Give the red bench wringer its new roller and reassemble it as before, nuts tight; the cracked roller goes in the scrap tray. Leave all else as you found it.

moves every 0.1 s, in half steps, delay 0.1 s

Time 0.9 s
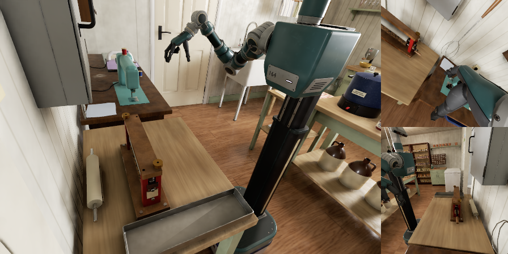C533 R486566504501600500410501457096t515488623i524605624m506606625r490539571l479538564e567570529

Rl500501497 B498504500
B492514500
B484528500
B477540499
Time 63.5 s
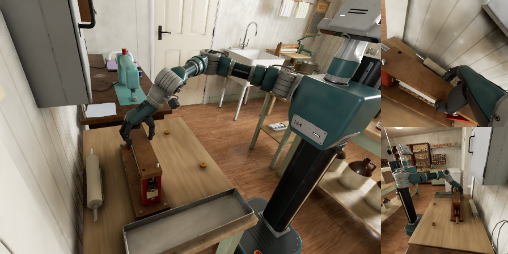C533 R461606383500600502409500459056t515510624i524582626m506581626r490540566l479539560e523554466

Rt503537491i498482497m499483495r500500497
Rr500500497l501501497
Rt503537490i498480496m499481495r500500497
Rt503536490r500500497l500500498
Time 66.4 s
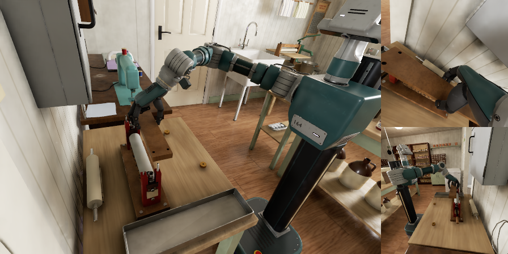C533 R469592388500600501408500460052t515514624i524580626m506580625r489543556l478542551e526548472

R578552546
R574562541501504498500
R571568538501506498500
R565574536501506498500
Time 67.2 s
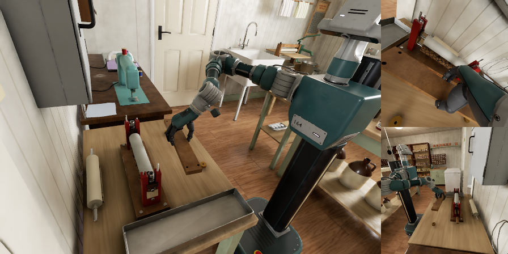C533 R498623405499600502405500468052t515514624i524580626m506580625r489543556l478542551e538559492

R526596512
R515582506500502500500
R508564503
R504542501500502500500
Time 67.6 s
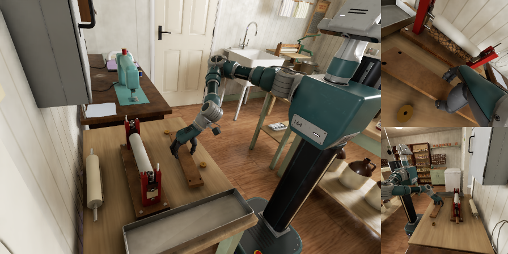C533 R502641408500600502405500469052t515514624i524580626m506580625r489543556l478542551e538566492

R503522500
R501508498500500500500
hold
hold
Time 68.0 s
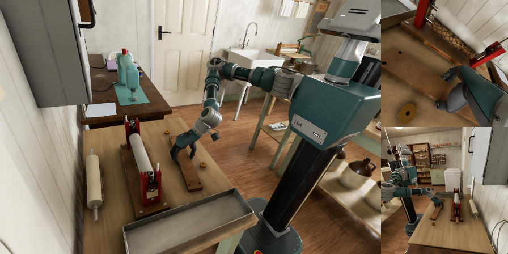C533 R502647408500600502405500470052t515513624i524580626m506580625r489543556l478542551e537568491

Rt501519497i499490499m500491498
R503502500t500499500i500499500m500499500
Ri500501500m500501500
Rt500499500i500502500m500502500
Rt500499500i500502500m500502500
Rt500498500i500502500m500502500
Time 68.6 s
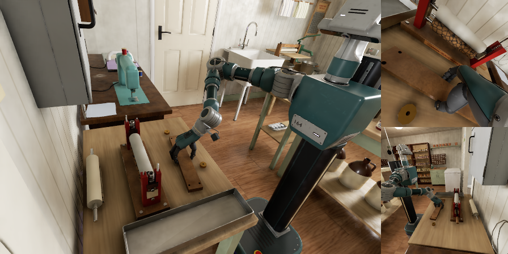C533 R502648408500600502405501470057t515511624i524582626m506583625r489543556l478542551e537568491

Rt500492500i500508500m500508500r500500503l500499502
Rt500493500m500508500r500499504l501497503
Rt500496500i500504500m500504500r500498507l501498505
Rl500499503
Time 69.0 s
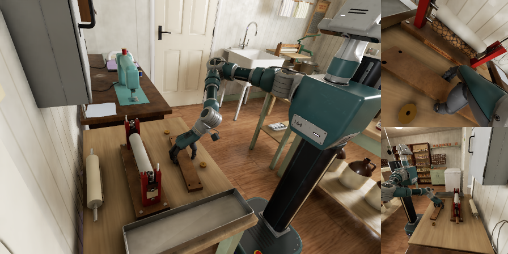C533 R503648408500600502405501470071t515504624i524590626m506590625r490542559l478539554e537568491

R503496500t500501500i500499500m500499500r500501503l500500502
R503494500r500500502l501500502
Rr500500502l501500502
R501498498
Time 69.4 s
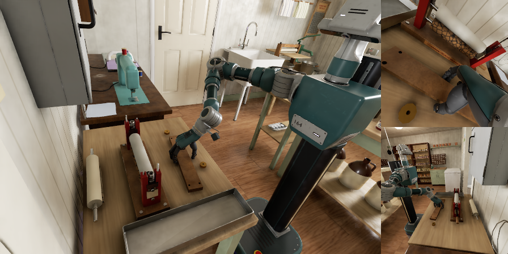C533 R503647408500600502405501470070t515504624i524589626m506590625r490541564l479539558e538568491

Rr500499501l500500502
hold
R503496500
R503480500
R501464498t500503500i500498500m500497500
R499456492499506502500t500508500i500493500m500492500
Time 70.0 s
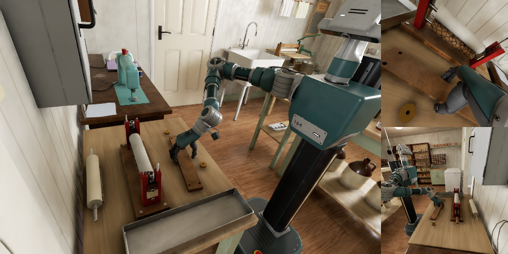C533 R503646408500600502405501470070t515504624i524589626m506589625r490540566l478539560e538567492

R499452482498516503500t500512500i500489500m500488500
R493440460496530505500t500511500i500489500m500489500
R486432442497544508500t500503500i499499500m500498500e445480426
R481430428494556508500t501515498i499493499m500493498r500501498l501501498e437482400
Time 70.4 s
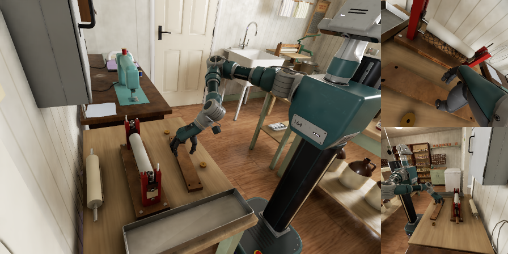C533 R501635404498600500402498482047t515515624i524578626m506578625r490540566l478539560e535565488

R479430424493564510500t500502500i500497500m500498500r500500501l501500500e439486384
R480434423490568510500t500507499i500493499m500494499r501500500l500500499
R479438422488568509500t499495501i501500500m500501501r500500501l500500501
R478440419485568506500i500501500
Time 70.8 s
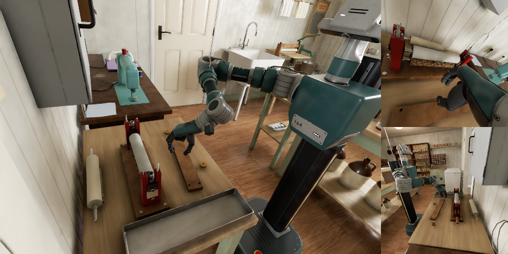C533 R496620387489599497404491528036t515523624i524573625m506573625r490540566l479539559e522562464

R480444417485568506500
R479448414485566506500t500499500
R476454412484560505500
R477464418485550504500e524376385
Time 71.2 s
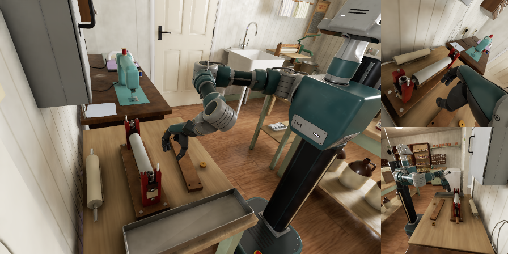C533 R490607369481598493431492572040t515519625i524574625m506574625r490540566l479539560e518560436

R478476429488538503500e531372398
R479484452491528506500e527436428
R487508470494514501500e512494457
R491508488497506500500
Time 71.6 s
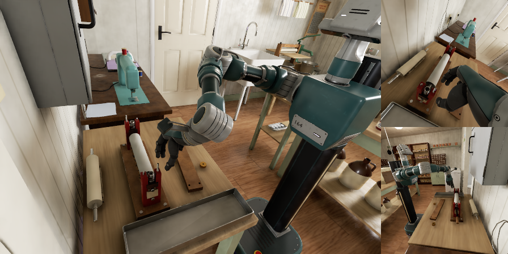C533 R485601353475596490456498590040t515519624i524574625m506574625r490540566l479539560e523542415

R500502497
hold
hold
hold
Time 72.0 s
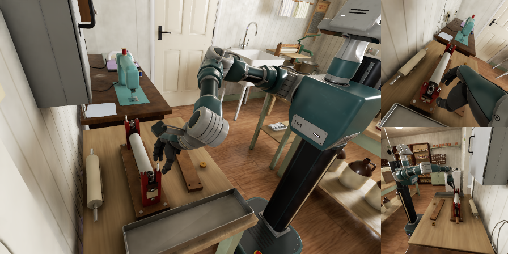C533 R484602352475596490459499591040t515519624i524574625m506574625r490540566l479539560e523543413

hold
hold
R494512495
R486528489499500502500
R482542487
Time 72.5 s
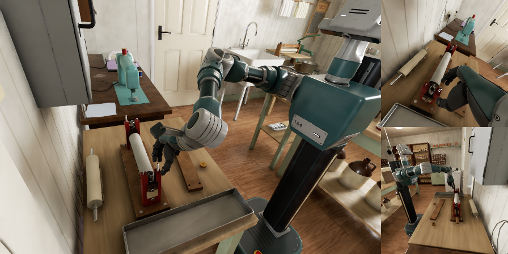C533 R482604352475596490459499591040t515519624i524574625m506574625r490540566l479539560e523544412

R483546490
R486546492
R492540494
R496530495
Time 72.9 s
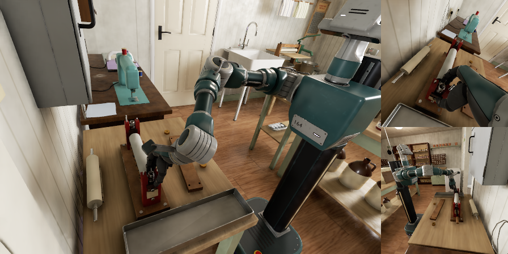C533 R478614349474596490459499591040t515519624i524574625m506574625r490540566l479539560e523550409

R497518498t500503500i500498500m500497500
R498510499t500506500i500495500m500495500
Rm500495500
Rt500505500i500495500m500495500
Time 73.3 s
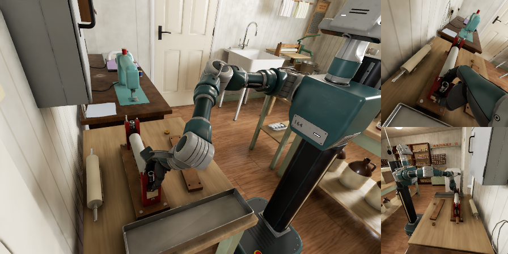C533 R477617349474596490459498591035t515522625i524572625m506573625r490540566l479539560e523552407

Rt500499500i500501500m500495500
Ri500501500m500494500
hold
Rm500493499
Rt501503500i500499500m500498499
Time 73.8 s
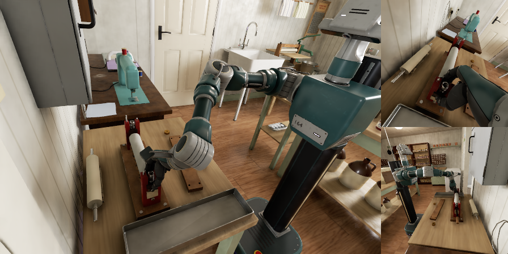C533 R477617350473596490459498591034t514521625i524571625m506570626r490540566l479539560e523552407

Rt501513497i499495499m500494497r500500499l500500499
Rt502523494i499490498m500491496r500500497l500500497
R504500498t502527491i499488496m500487495l501500497
R504484498t502525492i499488497m500486495r500500497
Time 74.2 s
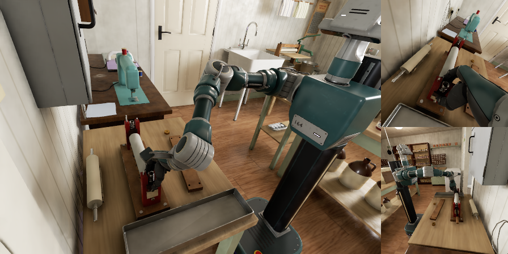C533 R477618349474596490459498591030t515524624i523570625m506569625r490540565l478539558e524552407

R501464498r500500497l501501498
R503440500t501517495i499492498m499489497l501500498
R503424500t502518495i499491498r500500497l500500498
R503418500t502521494i499490498m499488496l500500498
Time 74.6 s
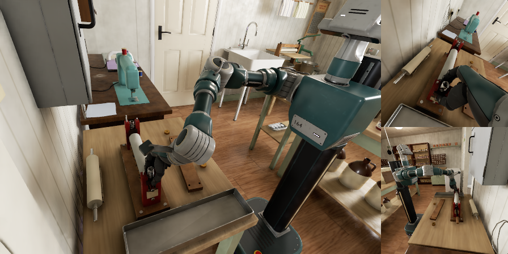C533 R477611349474596490459499591029t515525624i524570625m506569625r490540561l479540555e524549408

R503422500t502517496i499492498m500490497r500501497l500500498
R509432504l500501498
R517444510r500501498l500501498
R527460520t501518495r500501498
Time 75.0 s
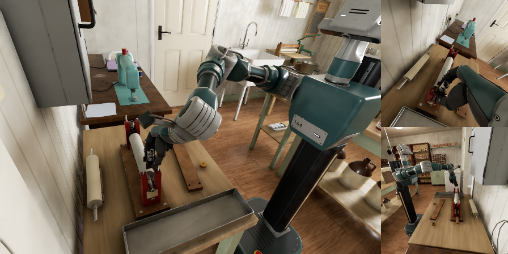C533 R478594349474596489459499591030t515524624i524569625m506569625r490541558l479540553e525540410

R537478528l500501499e500472527
R543508530e502468527
R546536532502500501500t501521494i499491498m499489496r499502499e503472522
R543566530t501519495i499492498m499490497e503482512
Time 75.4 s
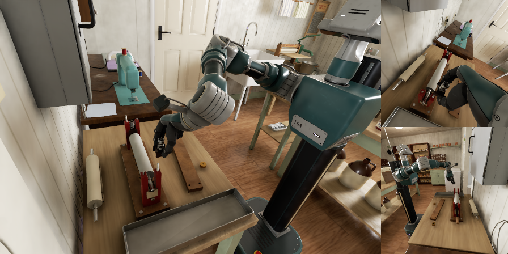C533 R485590355474596489459499591030t515524624i524569625m506569625r490542556l478542551e525533416

R538586526t501522494i499490498m500489496e498504503
R530594520t502524493i499489498m500487496
R522596517t502525492i499488497m500487495
R519598512t502522494i499490497m499488496
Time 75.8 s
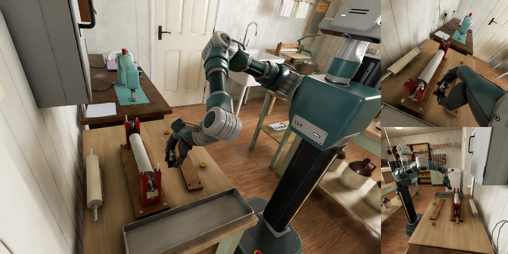C533 R492607360473596489458498591029t515524624i524569625m506569625r490543556l478542551e524534418

R514600508t501518496i499493498m499490497e486566489
R512600504e488572486
R509596504500502500500t501518495m500491497e493566482
R506578502t501520495i499492498m500490497e496558485
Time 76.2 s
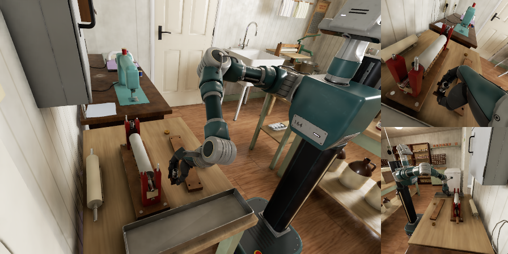C533 R495630363473596490458498591030t515524624i524569625m506569626r490543556l478542551e521547416

R503558500t502522494i499490498m500489496e496558499
R503538500t501520495i499491498e497544500
R503522500t501518495i499492498m500490497e499524502
R502508497
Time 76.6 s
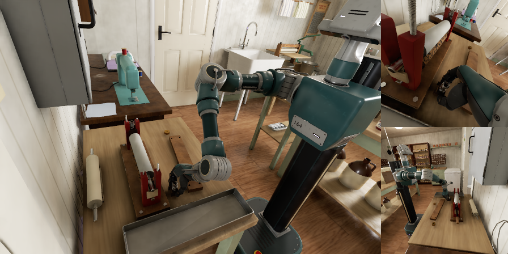C533 R495644363473596490459498591030t515524624i524569625m506569626r490543556l478542551e521558415

R503504500
hold
Rt501519495
Rt501516496i499493498m499492497
Rt500505499i500498499m500497499
Rt500499500i500501500m500501500
